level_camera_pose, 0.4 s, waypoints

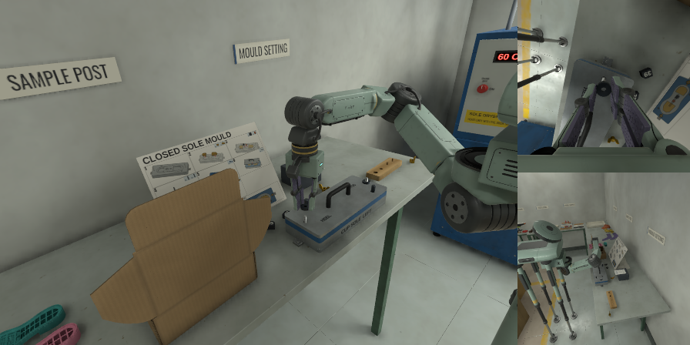R 91 407 622, 0 100 1, -86 0 52, 23. Base. Camera 531, -4 44 90, 100 9 0
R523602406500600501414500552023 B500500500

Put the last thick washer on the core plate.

R522603406500600500414499552013
